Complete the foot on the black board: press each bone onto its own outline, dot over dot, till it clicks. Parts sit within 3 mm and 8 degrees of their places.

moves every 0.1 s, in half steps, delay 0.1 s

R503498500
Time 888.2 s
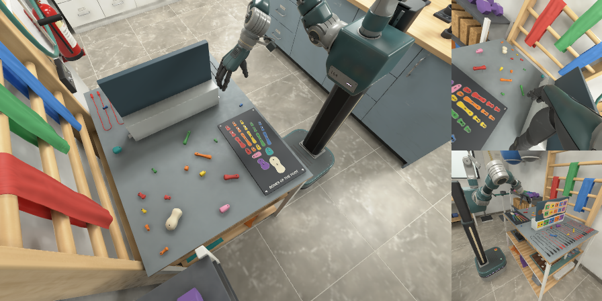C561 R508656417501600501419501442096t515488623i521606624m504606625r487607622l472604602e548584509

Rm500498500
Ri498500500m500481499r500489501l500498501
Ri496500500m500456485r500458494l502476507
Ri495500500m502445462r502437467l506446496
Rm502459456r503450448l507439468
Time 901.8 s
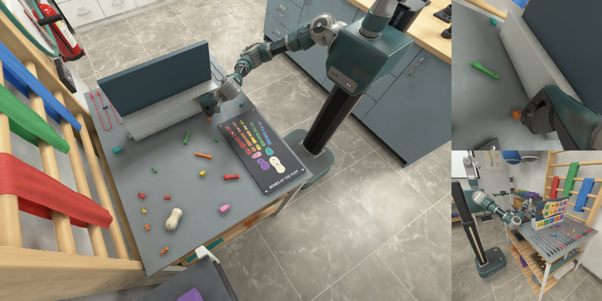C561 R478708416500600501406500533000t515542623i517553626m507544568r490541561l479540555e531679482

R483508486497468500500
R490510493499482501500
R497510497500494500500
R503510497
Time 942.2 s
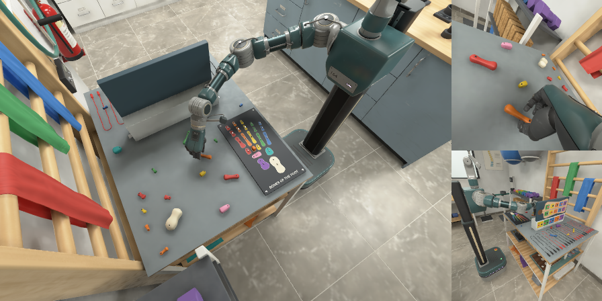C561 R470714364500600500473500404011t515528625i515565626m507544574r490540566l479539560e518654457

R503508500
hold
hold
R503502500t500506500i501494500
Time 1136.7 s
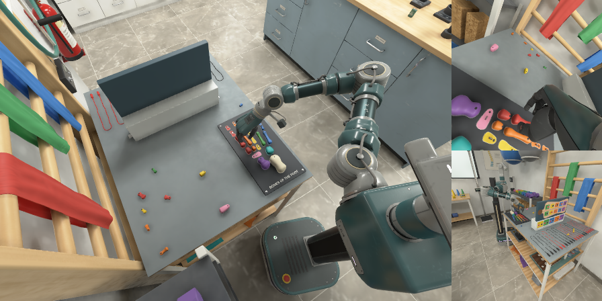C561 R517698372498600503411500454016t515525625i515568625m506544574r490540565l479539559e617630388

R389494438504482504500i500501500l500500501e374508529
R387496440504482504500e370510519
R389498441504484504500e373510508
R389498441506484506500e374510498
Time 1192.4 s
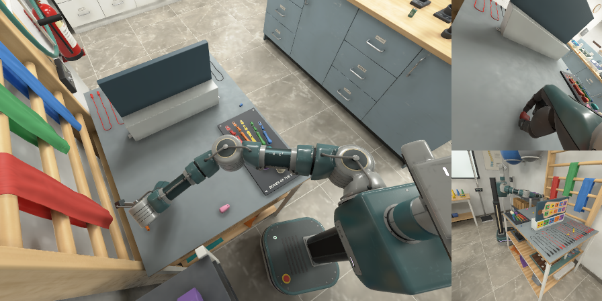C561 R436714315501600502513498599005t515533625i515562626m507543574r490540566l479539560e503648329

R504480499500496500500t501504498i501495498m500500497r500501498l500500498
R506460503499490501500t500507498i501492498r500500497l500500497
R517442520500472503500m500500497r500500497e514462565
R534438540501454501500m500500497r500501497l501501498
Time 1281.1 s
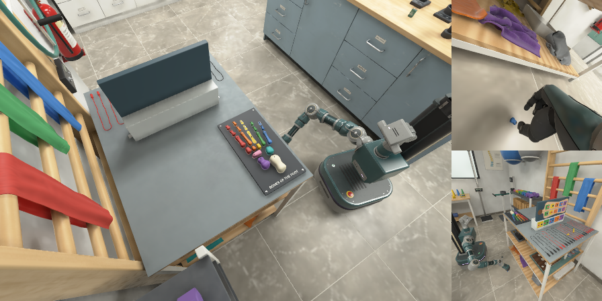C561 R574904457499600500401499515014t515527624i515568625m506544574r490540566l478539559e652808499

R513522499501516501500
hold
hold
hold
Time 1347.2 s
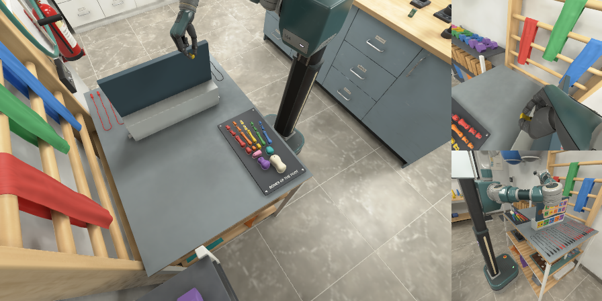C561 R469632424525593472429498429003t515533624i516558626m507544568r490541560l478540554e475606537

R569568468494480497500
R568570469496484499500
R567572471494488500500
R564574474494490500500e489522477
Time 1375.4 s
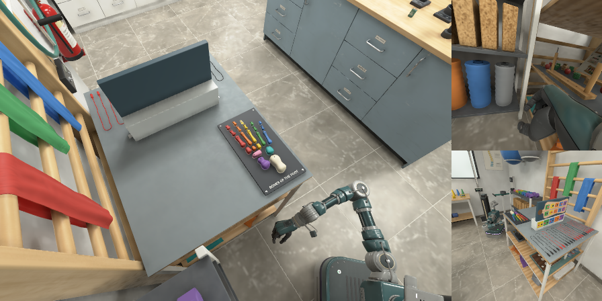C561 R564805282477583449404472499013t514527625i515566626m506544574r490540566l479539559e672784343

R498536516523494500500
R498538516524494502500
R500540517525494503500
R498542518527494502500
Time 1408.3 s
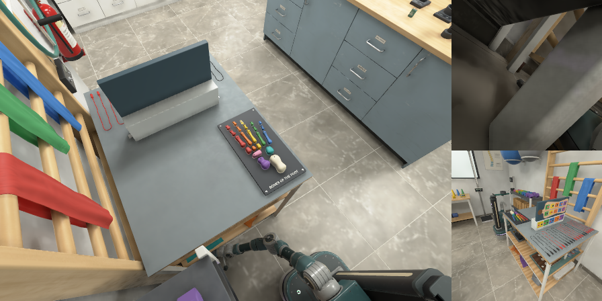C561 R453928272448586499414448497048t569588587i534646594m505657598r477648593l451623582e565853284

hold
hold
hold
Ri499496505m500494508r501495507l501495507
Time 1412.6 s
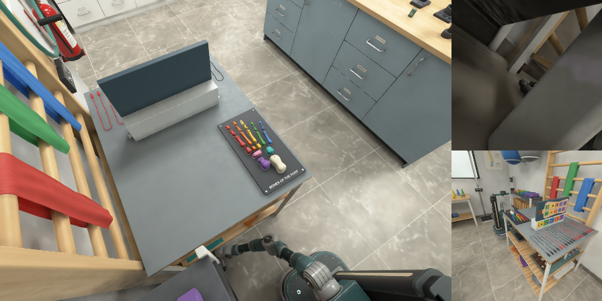C561 R451927272448585499415448497026t565591586i533632609m506633619r480624615l457600602e564853283

hold
Rm500499501
Rr500499501
Rm501499501
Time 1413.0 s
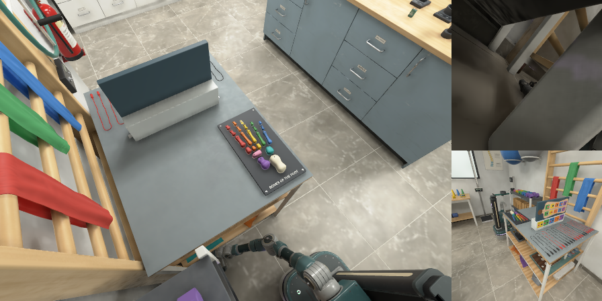C561 R451927272448585499415448497026t565591586i533632609m505632620r480623615l457600602e564853283

hold
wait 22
Rr499499501
hold
hold
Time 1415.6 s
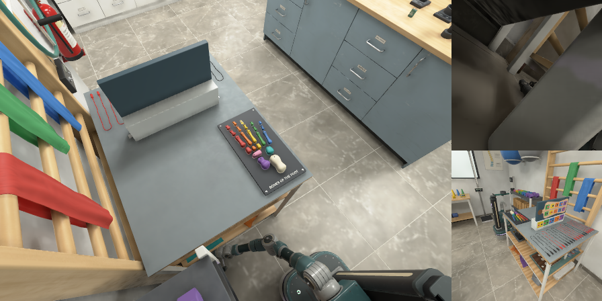C561 R451927272448585499415448497026t565591586i533632609m506633620r480623615l457600602e564853283

Rr500499500
hold
hold
hold
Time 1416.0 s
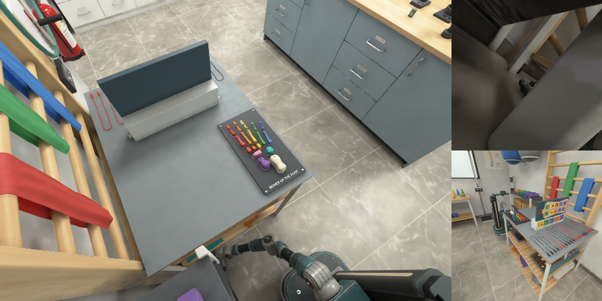C561 R451927272448585499415448497026t565591586i533632609m506633620r479623615l457600602e564853283

Rr500499501
hold
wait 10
Rm500499501
hold
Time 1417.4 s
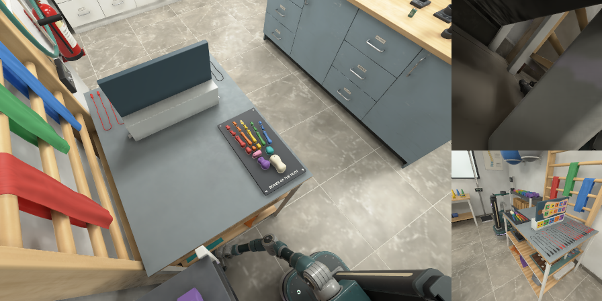C561 R451927272448585499415448497027t565591586i533632608m506633620r479623615l457600602e564853283

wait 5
Rr501499500
hold
hold
Rr500499501
hold
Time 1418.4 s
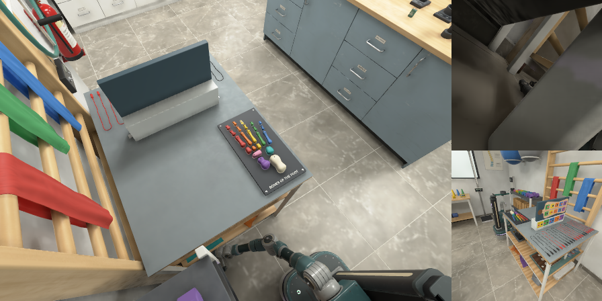C561 R451927272448585499415448497027t565591586i533633608m506633620r480623615l457600602e564853283

hold
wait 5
R508500500
R516500502
R520500506m500498501
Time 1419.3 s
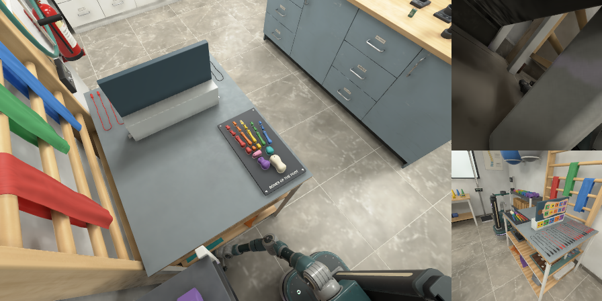C561 R452927272448585499415448497027t565591586i533633608m506634619r480623615l457600602e565853284

R520500509499500499500
R518500510
R517500509m499496502
R518502510m499496502
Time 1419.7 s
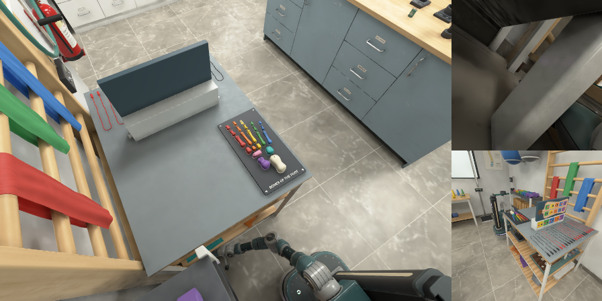C561 R456927273448585499415448497028t565591586i533633608m507634619r480623615l457600602e568853286

R518500510
R518500510m500498501
R517500509m500499501l500498500
R518500510
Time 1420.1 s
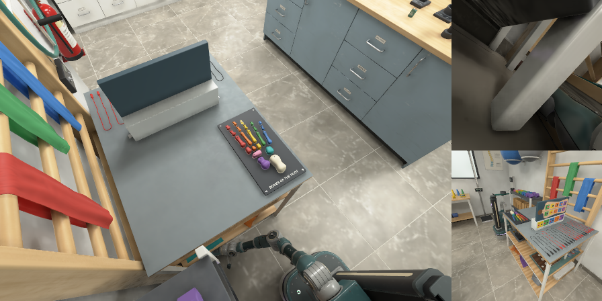C561 R459927275448586499415448497027t565591586i533633608m506632620r480623615l457600602e571853289

R517500511
R517500511l500499501
R517500509
R518500507
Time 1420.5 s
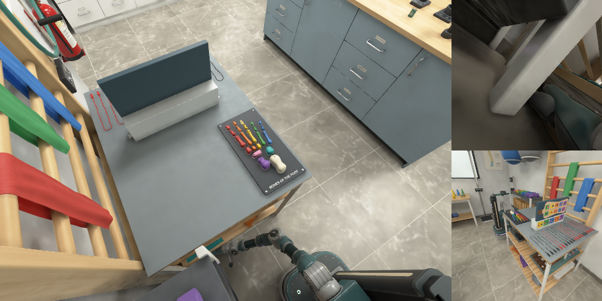C561 R463927277448586499415448497027t565591586i533633608m506633620r480623615l457600602e574852292

R518500507
R518500507l500499500
R517500506
R518502507r499499500
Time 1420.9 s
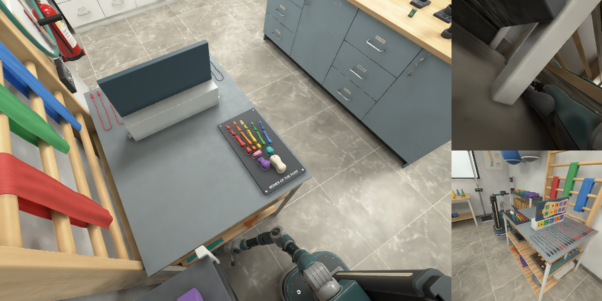C561 R466927279448586499414448497027t565591586i533633607m506633620r480623615l457600602e577852294

R518500507
R518500507i500501498
R518500507r500499501
R517500506r501498501
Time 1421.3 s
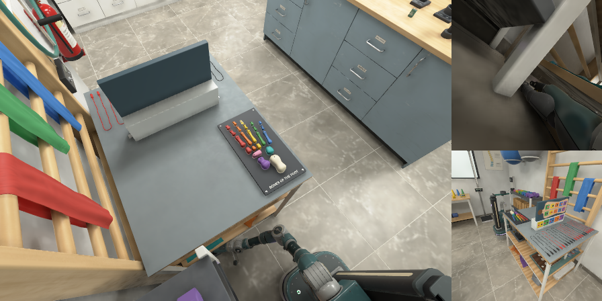C561 R470927280448586499414448497027t565591586i533633608m506633620r479623615l457600602e580851296

R517500506
R518500507
R518500507
hold
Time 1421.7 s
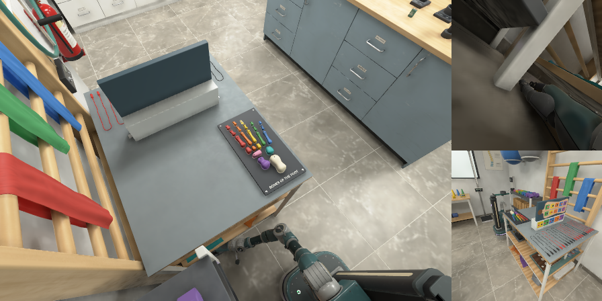C561 R474927282448586499414448497026t565591586i532632609m506633620r480623615l457600602e584850299

R504502501r499499501
hold
hold
Rr500498501
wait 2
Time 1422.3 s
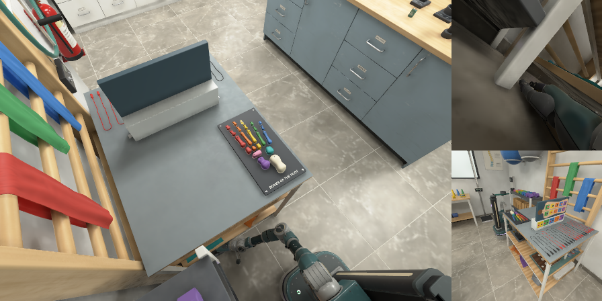C561 R474927282448585499415448497026t565591586i532632609m506633619r480623615l457600602e584850299

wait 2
R511500503
R521500504
R524502504
R524502504m500496502r500499500
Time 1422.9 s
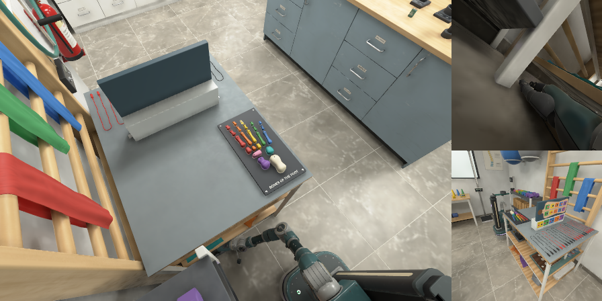C561 R476927282448585499415448497027t565591586i532632609m507634619r480623615l457600602e585850300

R524502504l500499501
R524502504m500498501r500499501
R523502503l500498501
R525502503r500498501
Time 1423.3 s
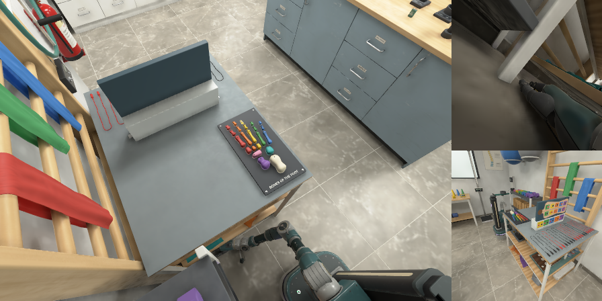C561 R481927283448585499415448497026t565591586i532632609m507633619r480623615l457600602e589848302

R525502503r500498501
R525502503
R524502499e523502500
R524502496
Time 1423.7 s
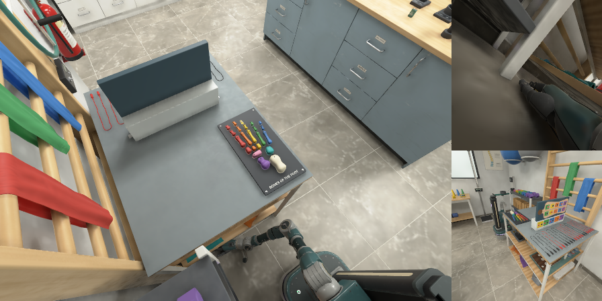C561 R486927284448585499415448497026t565591586i532632609m507633619r480623615l457599602e593847304

R523502492
R523502492l501499501
R524502493
R524502493m499498501
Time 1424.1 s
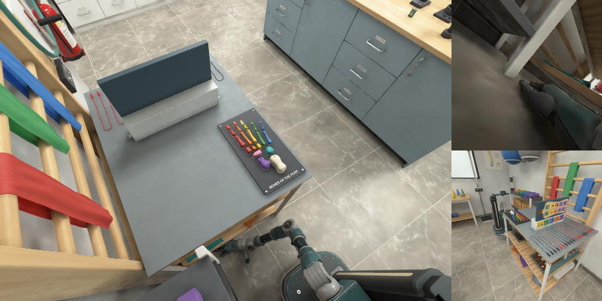C561 R490927283448586499415448497026t565591586i532632609m506633619r480623615l457600602e597848304

R523502494
R523502492
R524502493m501499501l500498500
R526502492
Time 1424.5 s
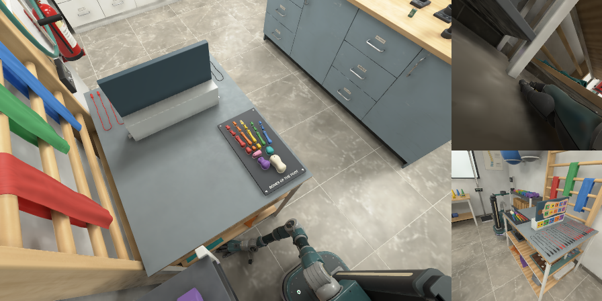C561 R495927282448585499415448497026t565591586i532632609m505633619r480623615l457600602e602847305

R526502492
R526502492m500498502
R526502492
R528502492
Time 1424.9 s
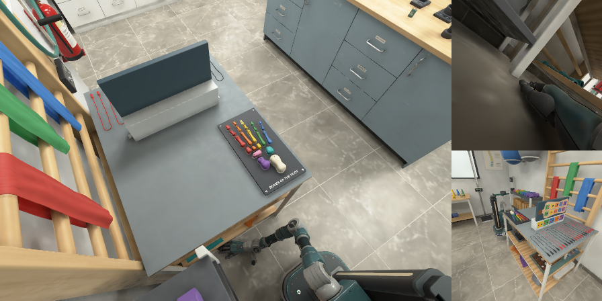C561 R500927280448585499415448497027t565591586i532632609m506633619r480623615l457599602e605847305

R528502492
R526504492
R526504492
R527502493
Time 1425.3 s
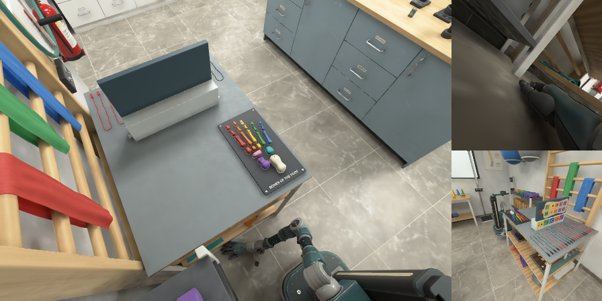C561 R505927279448585499415448497027t565591586i532632609m506634619r480623615l457599602e609846305

R527502493
R527504493
R527504490r501499501
R527504490
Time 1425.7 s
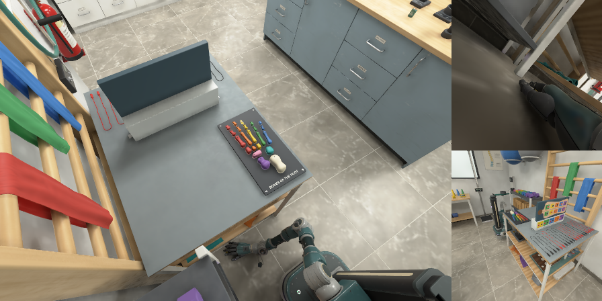C561 R510927277448585499415448497027t565591586i532632609m506634619r480623615l457599602e613845306

R528504492
R527504493r500498501
R527504493
R526504492
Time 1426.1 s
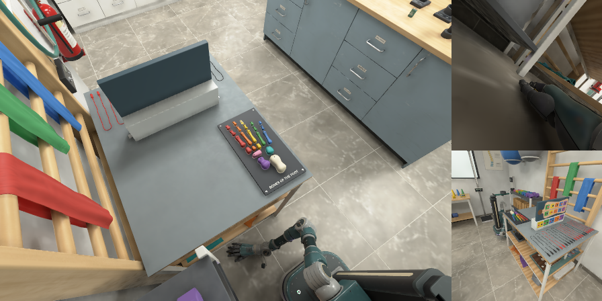C561 R516927276448585499415448497027t565591586i532632609m506634619r480623615l457599602e617844306

R517502494
hold
hold
Ri500503497m500498501
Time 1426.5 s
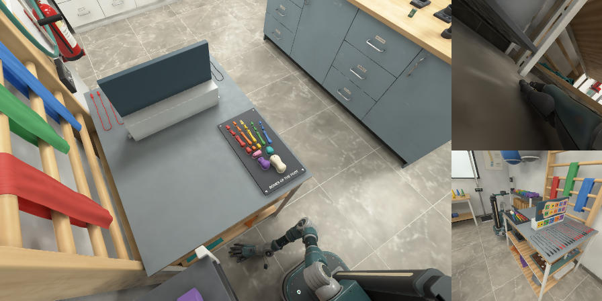C561 R519927275448585499415448497027t565591586i532632609m506633620r480623615l457599602e618844306

hold
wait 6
B499502500
B497503500
B496505500
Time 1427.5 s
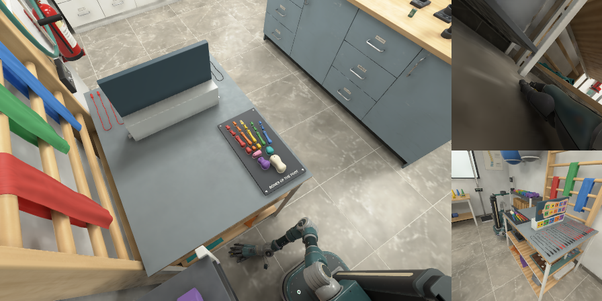C561 R519927275448585499415448497026t565591586i532632609m506633620r480623615l457600602e619844306

B496506500
B496507500
B495507500
B494508500
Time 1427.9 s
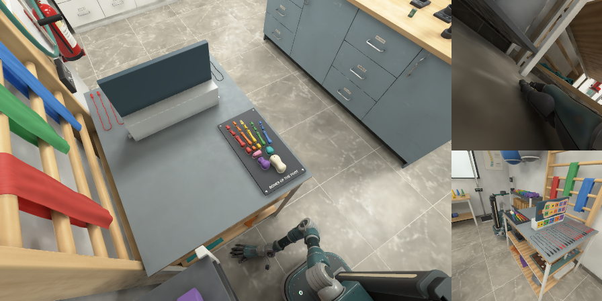C561 R522927274448585499415448497026t565591586i532632609m506633620r480623615l457600602e621844305

B494508500
B494508500
Rr500498501 B494508499
B494508499
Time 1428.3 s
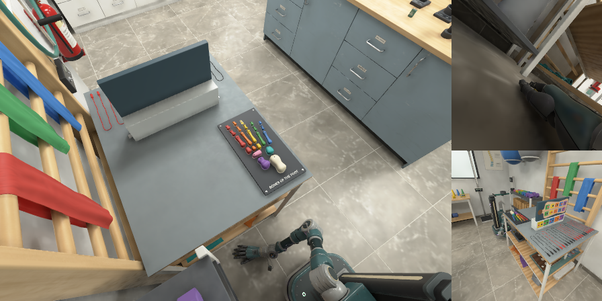C561 R526927272448585499415448497026t565591586i532632609m506633620r480623615l457600602e625844303

B495508500
B495507500
B496506500
B496505500
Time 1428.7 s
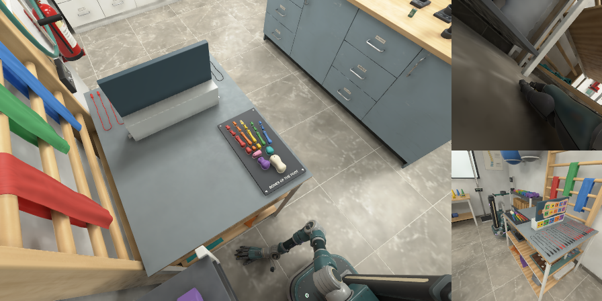C561 R530927271448585499415448498026t565591586i532632609m506633620r480623615l457600602e630844301

B497504500
hold
B499501500
hold
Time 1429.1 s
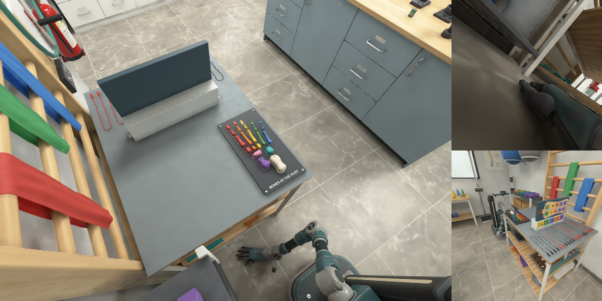C561 R532927270448585499415448498026t565591586i532632609m506633620r480623615l457600602e631844301

B499502500
B499503500
B497504500
B496505500
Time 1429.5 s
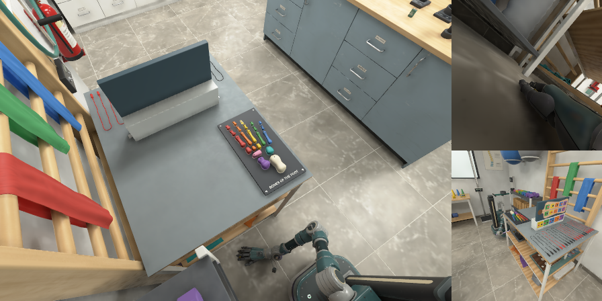C561 R533927270448585499415448498026t565591586i532632609m506633620r479623615l457600602e632844300

R501502499500500500500 B495506500
B495507500
B495508500
B495508500
